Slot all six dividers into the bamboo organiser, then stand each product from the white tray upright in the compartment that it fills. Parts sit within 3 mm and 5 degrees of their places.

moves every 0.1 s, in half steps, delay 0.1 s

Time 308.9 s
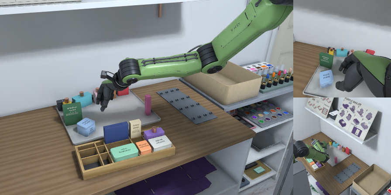C529 R458630476465593489467499595032t515523625i524570625m506570625r490540566e559579472

R420472548504498499500
R427470545
R435470541502496500500
R440470536500496498500
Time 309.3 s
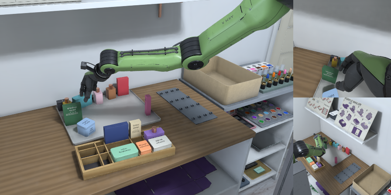C529 R441625485466593489466498594032t515523625i524570625m506570625r490540566e542573465

R449470528500496498500
R459472520500496498500
R474480513500496498500
R485486507
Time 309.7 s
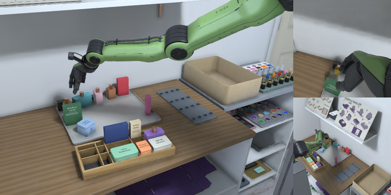C529 R430620490468594488463500593032t515523625i524570625m506570625r490540566e529563460

R494492503500500500500
R498496502500500500500
hold
hold
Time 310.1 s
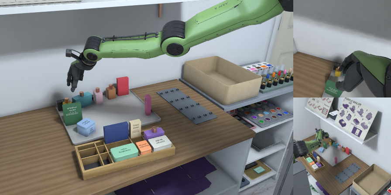C529 R429618491469594487462500593032t515523625i524570625m506570625r490540566e525559459

hold
R500508500e500510500
R500524500e500524500
R500540498e500538500
R500552498e498542498
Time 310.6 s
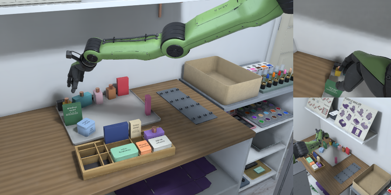C529 R429621491468594487462500593032t515523625i524570625m506570625r490540566e525561459

R500556500e497544496
R500552500e498544498
R498546498e500544498
R500544498e500546500
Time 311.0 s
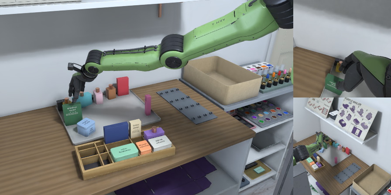C529 R429632491469594487462500592032t515523625i524570625m506570625r490540566e525571458

R500540498e502546502
R500530500e503544504
R500514500e503526504
hold
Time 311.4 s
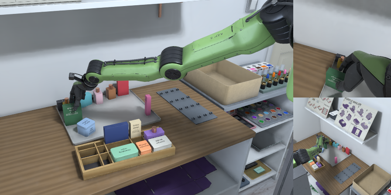C529 R429640491469594487462500593032t515523625i524570625m506570625r490540566e525581459

hold
hold
hold
Rt501507500i498497500m498496500
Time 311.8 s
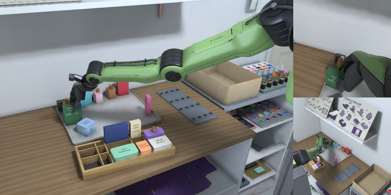C529 R429641491468594487462500593032t515523625i524570625m506570625r490540566e526582459

Rm498497501
R500500500t501507500m498497501
Rt501506500i499497500m499497500
Rm500496500
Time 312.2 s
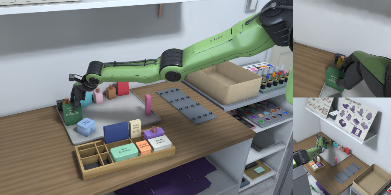C529 R429641491469594487462500593022t516530625i522567625m504567626r490540566e525582459

Ri500497500m500495499
Rt500502499i500497500m500495499
Rt500504499m500495499
Rt499505498i499497500m500495498
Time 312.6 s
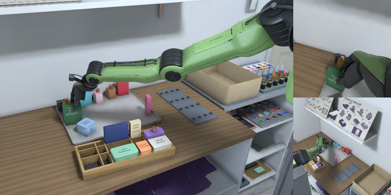C529 R429641491469594487462500593017t516532625i522565626m504564626r490540566e525581459

Rt499508498i499497500m501494498
Rt499509498
Rt499512497i500496499
Ri500495499m500494497
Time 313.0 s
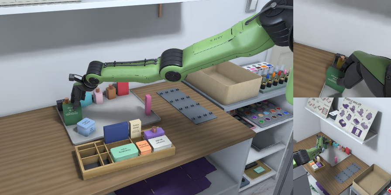C529 R429641491468594487462500593016t516532625i521564626m504563626r490540566e525581459

R500492500e500494500
R500480500e500480500
R500466500e500466500
R502454500e502460502
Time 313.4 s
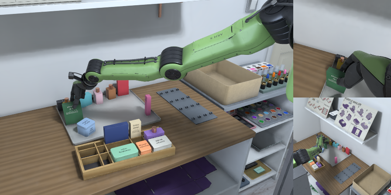C529 R429638491469594487462500593015t515533625i521564626m504563625r490540566e525580459

R502444500e503458504
R502442500e503456504
R500450500e500456500
R500458500e500456498
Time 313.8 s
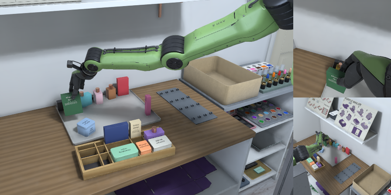C529 R429627491469594488462500593015t515533625i521564626m504563625r490540566e526571459

R500456498e500456500
R502452498e500456500
R502452500e500456500
R502454500e500454500
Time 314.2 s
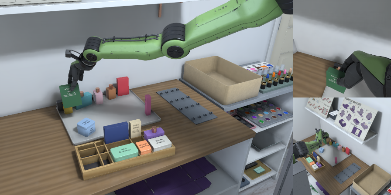C529 R429617491469594488462500593015t515533625i521564626m504563625r490540566e526561459

R500454500e500454500
R500454500e500454500
R500460500e498454498
R502472500e497460496
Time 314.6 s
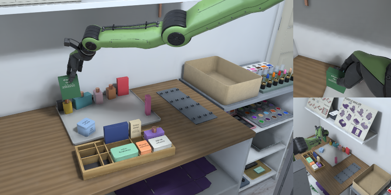C529 R429608491468594488462500593015t515533625i521564626m504563625r490540566e526551459

R502486498
hold
hold
R498498500
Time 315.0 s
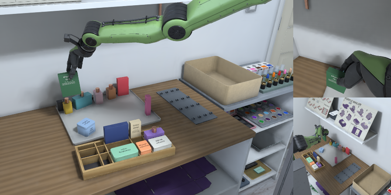C529 R429605491469594487462500593015t515533625i521564626m504563625r490540566e526546459

hold
hold
R504498501
R510498500502502502500
R522500498503504504500
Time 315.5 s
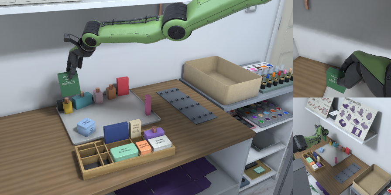C529 R429605491469594487462500593015t515533625i521564626m504563625r490540566e526546459

R533500493505506505500
R543500490505504505500
R550500486505502507500
R558500483506502509500
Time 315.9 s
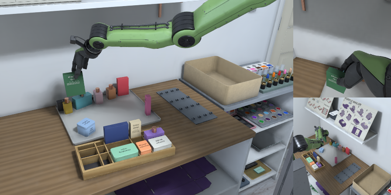C529 R435605490465593492465496594015t515533625i521564626m504563625r490540566e535554464

R563500479506498509500
R567500477504496509500
R571498476504494509500
R574498471502492508500
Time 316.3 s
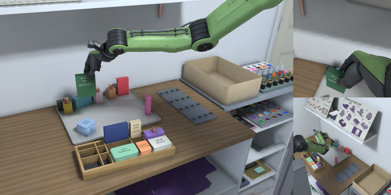C529 R449605487459591495465489593015t515533625i521564626m504563625r490540566e552560475

R579500468501490506500
R583500467499492504500
R589500466498492502500
R593500465498494498500
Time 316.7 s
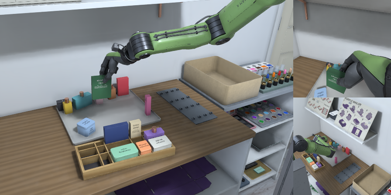C529 R466605482455589493461487591015t515533625i521564626m504563625r490540566e567557487

R597500467495494497500
R601498466495496495500
R606498467495498493500
R604500467494500491500
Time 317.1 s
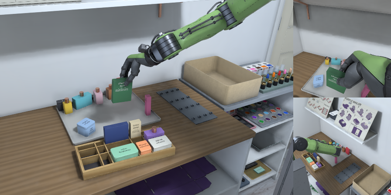C529 R486604475456589490457489590015t515533625i521564626m504563625r490540566e577545499

R600500468492500491500
R580500472492500491500
R555502481495500493500
R529502490
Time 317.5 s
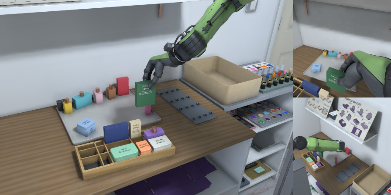C529 R507603469461591485456496590015t515533625i521564626m504563625r490540566e579532506

R511502496
hold
hold
hold
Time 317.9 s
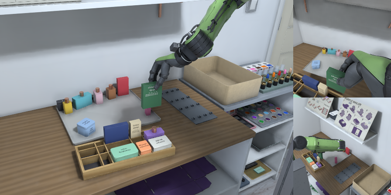C529 R511603468463592484456498590015t515533625i521564626m504563625r490540566e580531507

R500506500
R500518500e500520500
R500534498e496534501
R500548498e500548500
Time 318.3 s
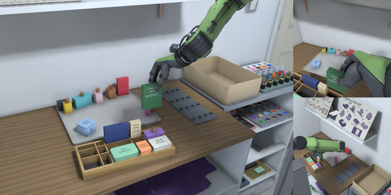C529 R511605468463592484456498590015t515533625i521564626m504563625r490540566e580533506

R500556500e509560496
R500556500e511560496
R502550498e506552497
R502546498e502546500
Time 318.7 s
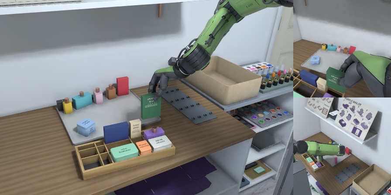C529 R510616468464592484456499590015t515533625i521564626m504563625r490540566e581545506

R502546500e500546500
R502548500e502546500
R502546500e500544500
R502536498e491532504
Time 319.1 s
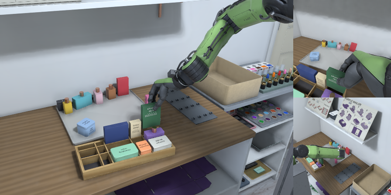C529 R510626468464592484456499590015t515533625i521564626m504563625r490540566e582555506

R502520498e489516504
Re494504503
hold
hold
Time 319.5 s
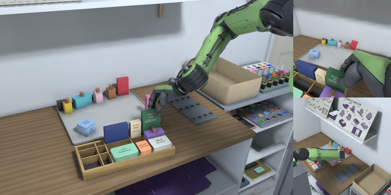C529 R511632468463592484456498590015t515533625i521564626m504563625r490540566e580559507

R500500500
hold
hold
R498500502
hold
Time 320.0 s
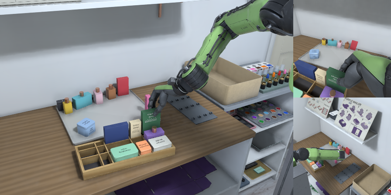C529 R511632468463592484456498590015t515533625i521564626m504563625r490540566e580559507

R500500502
hold
hold
hold
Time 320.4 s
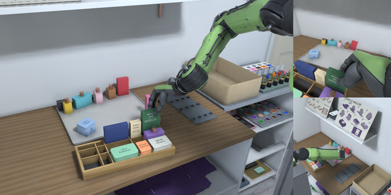C529 R510632468463592484456498590015t515533625i521564626m504563625r490540566e579558507

R500506500
R500514500e502518500
R500516500e498518500
R500510500e496510501
hold
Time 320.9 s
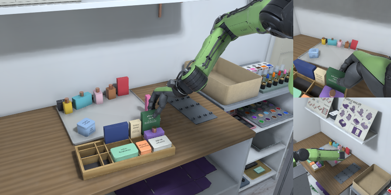C529 R510634468463592484456498590015t515533625i521564626m504563625r490540566e580561507

hold
hold
R502504500
R500516500e500518500
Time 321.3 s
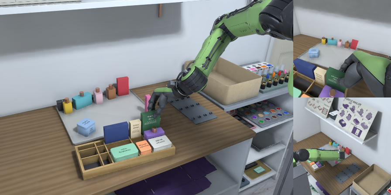C529 R510634468463592484456498590015t515533625i521564626m504563625r490540566e580561507

R500528500e498530500
R500532498e496534501
R502522498e498524500
hold
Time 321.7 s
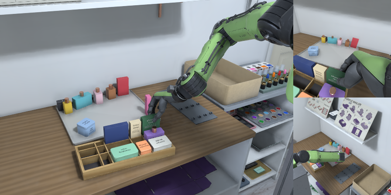C529 R510639468463592484456498590015t515533625i521564626m504563625r490540566e580566507

hold
hold
hold
Rt498494500i500503500m500503500
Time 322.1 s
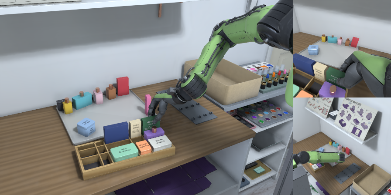C529 R511640468463592484456498590015t515533625i521564626m504563625r490540566e580567507

hold
hold
Rt499494500i500502500m500503500
Rt499497500i500502500m500504500
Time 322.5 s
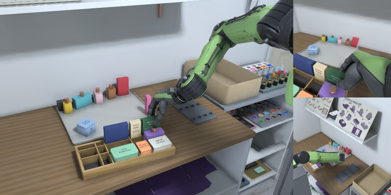C529 R511640468463592484456498590024t514527625i521566626m504565625r490540566e580567507

Rt499499500m500503500
Rt499501500i500502500
hold
Rt500501499
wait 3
R500498500
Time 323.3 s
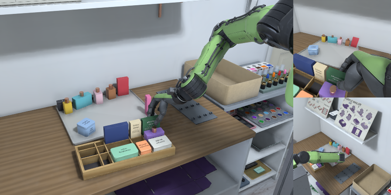C529 R511640468463592484456498590028t513526624i521569626m504569625r490540566e580567507

R500490500e500492500
R500476500e502478500
R500460500e500462500
R500448500e492446502
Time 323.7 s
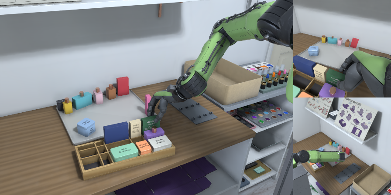C529 R511637468463592484456498590028t513526624i521569626m504569625r490540566e580565507

R500440500e485434505
R498446500e490442502
R498452500e498452500
R498452500e500456500
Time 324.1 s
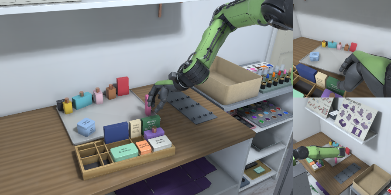C529 R510626468462591484456497590028t513526624i521569626m504569625r490540566e578552507

R500454500e502458500
R500464500e513472495
R500480500e513488495
hold
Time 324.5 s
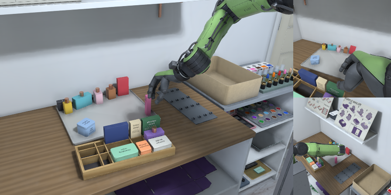C529 R511617468463592484456498590028t513526624i521569626m504569625r490540566e579544507

hold
hold
hold
hold
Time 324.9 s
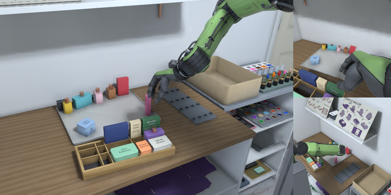C529 R510617468463592484456498590028t513526624i521569626m504569625r490540566e580544507

B504500504
B515500513
B531501525
B545501535
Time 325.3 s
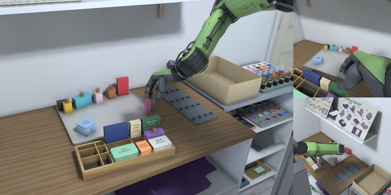C529 R506616464463591483454498589028t513526624i521569626m504569625r490540566e575544505

R486504492 B554502542
B559502547
B560502548
B555502545
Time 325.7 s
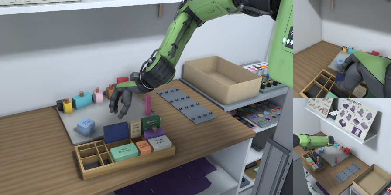C529 R475617438466592478443498582028t513526624i521569626m504569625r490540566e543544489

B546502539
B533501528
B518500514
R509496506
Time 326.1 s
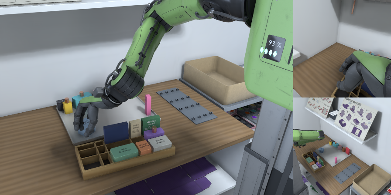C529 R455617414469592476435498576028t513526624i521569626m504569625r490540566e514544471

hold
hold
hold
hold
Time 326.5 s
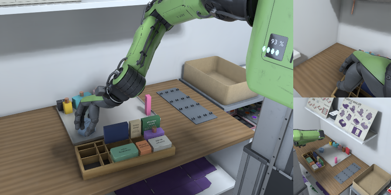C529 R456617416468591475435498576028t513526624i521569626m504569625r490540566e513544470

hold
hold
hold
hold
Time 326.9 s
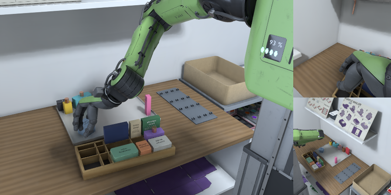C529 R456617415468592475434498575028t513526624i521569626m504569625r490540566e512543470

hold
R492514510502498498500t502495501i503503499m502504500
R483530526504494497500t502487501i503512499m502512500
R475548548505492495500t502481500i502518499m502518500
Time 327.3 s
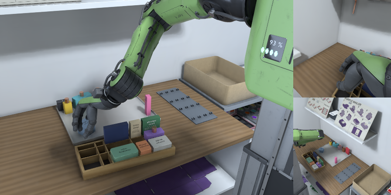C529 R455619416469592475434498575031t514524624i522570626m505571625r490540566e512543470

R468562565507488493500
R465566582509486492500i500508500
R466562594509486492500
R471554601509486492500
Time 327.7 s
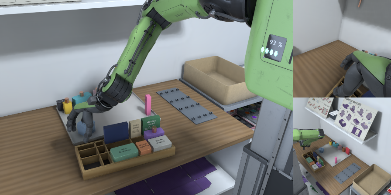C529 R448632431476595478427498568065t515507624i524587625m506587625r490540566e512541471

R478548606509486492500
R483538609509486492500
R487528613509486492500
R491518610507486493500
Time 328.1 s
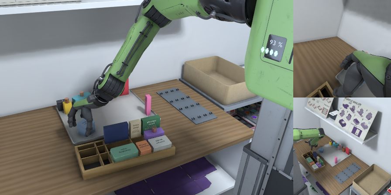C529 R443642454484597482420499560066t515507624i524587625m506587625r490540566e512539471

R495510601507488493500
R499502578505490495500
R501498549504494497500
R501498524
